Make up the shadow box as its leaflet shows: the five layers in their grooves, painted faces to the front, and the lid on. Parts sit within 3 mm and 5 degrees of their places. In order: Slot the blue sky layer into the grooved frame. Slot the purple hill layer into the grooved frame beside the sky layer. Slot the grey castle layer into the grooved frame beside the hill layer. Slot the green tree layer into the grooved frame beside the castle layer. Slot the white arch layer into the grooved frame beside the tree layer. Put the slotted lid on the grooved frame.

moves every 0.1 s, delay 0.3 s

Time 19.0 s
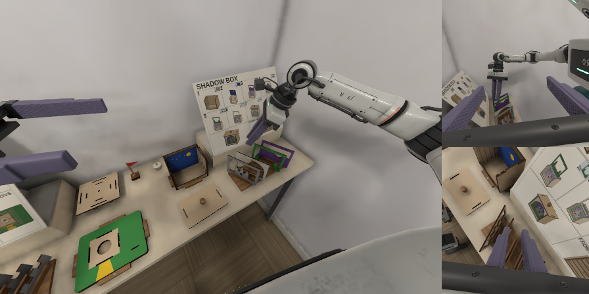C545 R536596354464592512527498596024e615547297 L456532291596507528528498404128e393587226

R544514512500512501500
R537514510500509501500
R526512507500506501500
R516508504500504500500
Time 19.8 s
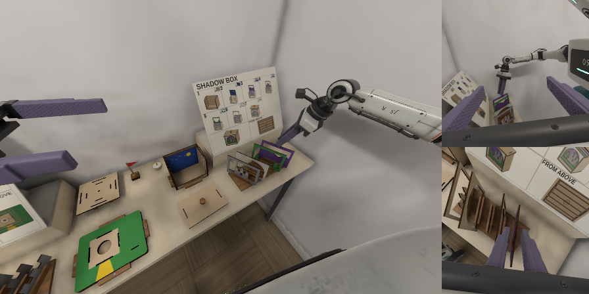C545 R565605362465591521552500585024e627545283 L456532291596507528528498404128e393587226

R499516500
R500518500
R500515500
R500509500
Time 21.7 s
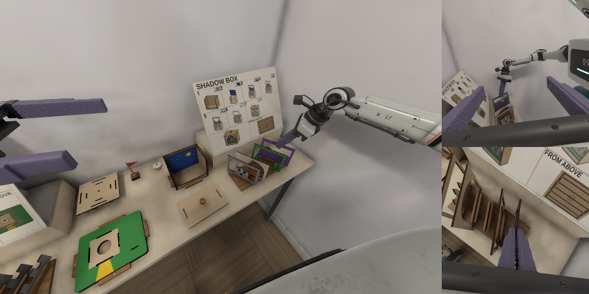C545 R565607362466591521552500585003e627545283 L456532291596507528528497404128e393587226

R483455496499494500500e491490514
R470463493500491500500e486492519
R458476491500488500500
R451489490500485500500
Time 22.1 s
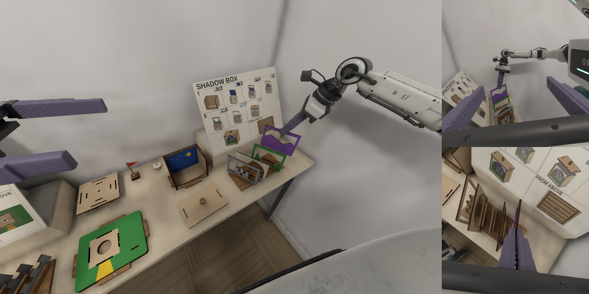C545 R563587362465591520550500586003e625542287 L456532291596507528528498404128e393587226

R449496489500484500500
R449499488500484500500
R449500489500484501500
R449500489500484501500
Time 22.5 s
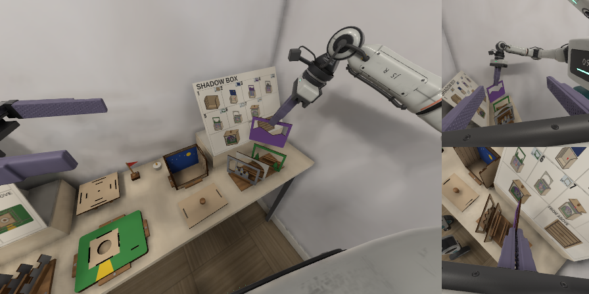C545 R547578358462592514535500594003e618541295 L456532291596507528528497404128e393587226

R449500489500485501500
R449500489500485500500
R449500488501484500500
R449500488501484500500
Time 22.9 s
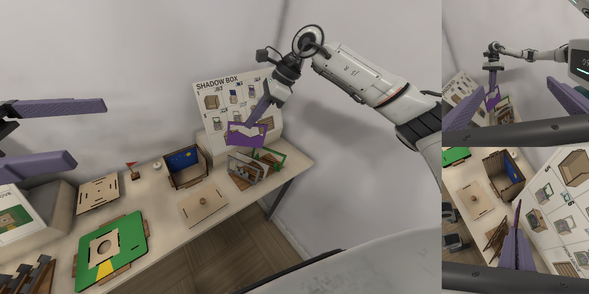C545 R524578353460592504511500599003e605543305 L456532291596507528528498404128e393587226

R449500489500485501500
R449500489500485501500
R449500492500485501500
R450500497501485500500
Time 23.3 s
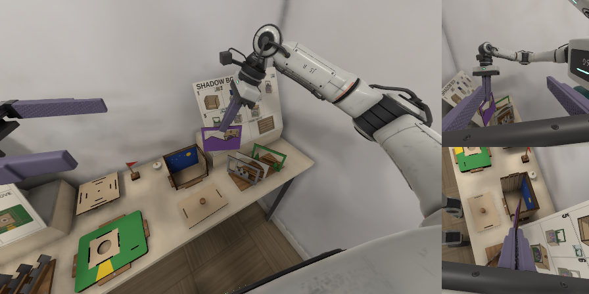C545 R502578348461592495487500599003e587543314 L456532291596507528528498404128e393587226

R453500506501485500500
R459501513501487501500
R471505513501491501500
R483509509501495500500
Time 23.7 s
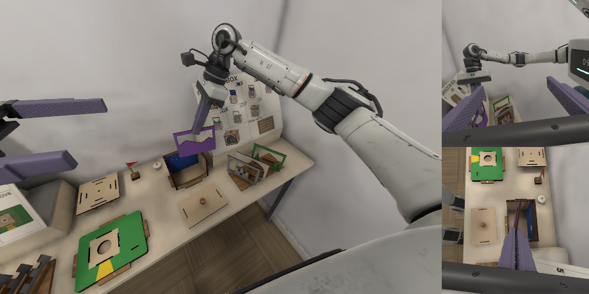C545 R479578344463592485464501593003e565541318 L456532291596507528528498404128e393587226

R492511505501498500500
R498510503
hold
hold
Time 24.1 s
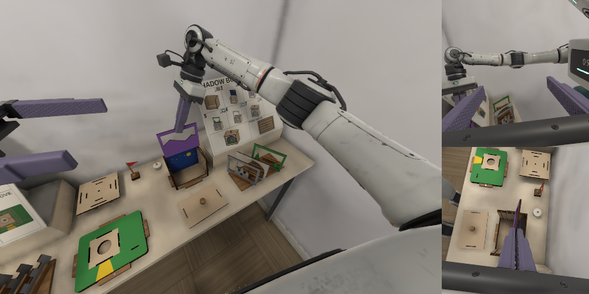C545 R466580349466591479450501586003e544536315 L456532291596507528528498404128e393587226

R500500500
hold
hold
R500500500501499501500
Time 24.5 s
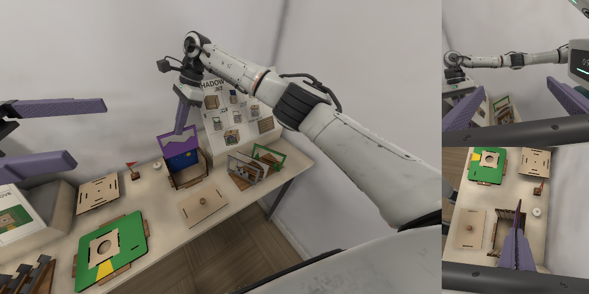C545 R465583349465592480449500586003e544537315 L456532291596507528528498404128e393587226

R500500500502499502500
R500502500
R500505500
R499509500
R500511500
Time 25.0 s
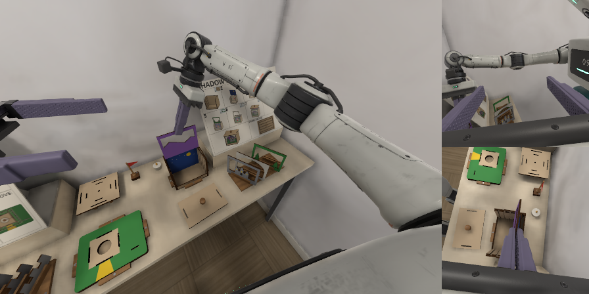C545 R465583349464591481449498586003e545538316 L456532291596507528528497404128e393587226

R500514500
R500517500
R500526500
R500536500
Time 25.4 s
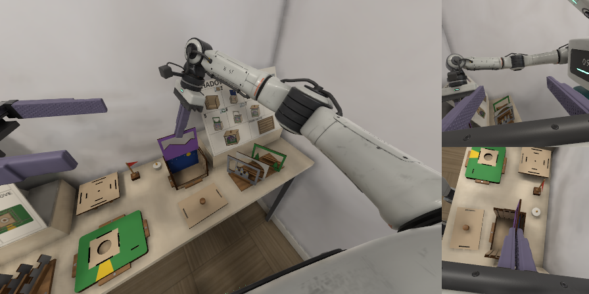C545 R465587349464591481449498586003e546541316 L456532291596507528528497404128e393587226

R500541500
R500539500
R500531500
R500522500
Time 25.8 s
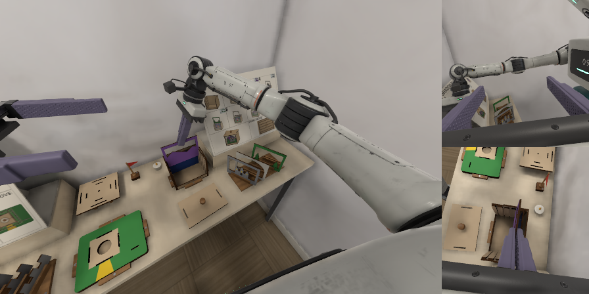C545 R465598349464591481449498586003e547546315 L456532291596507528528498404128e393587226

R500513500
R500507500
R500503500
hold
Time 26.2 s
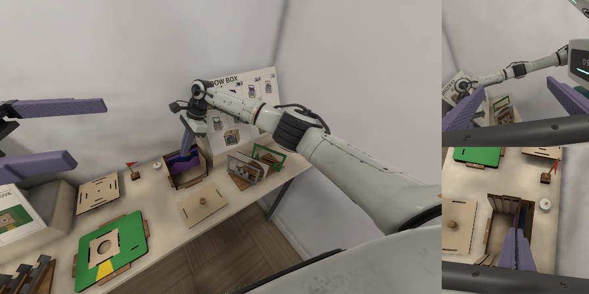C545 R465612349464591481449498586003e547553314 L456532291596507528528497404128e393587226

hold
R500500500500500500510
R500500500500500500506
hold
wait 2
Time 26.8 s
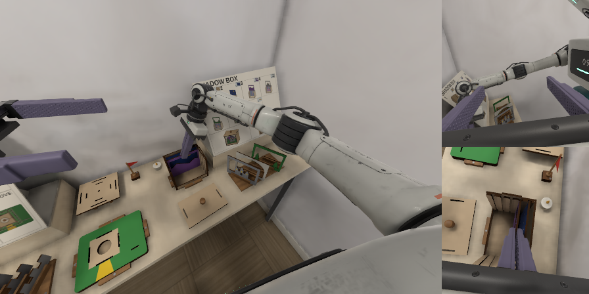C545 R465614349464591481449498586003e547554314 L456532291596507528528498404128e393587226

hold
R500496500
R500488500
R502479499500501500516
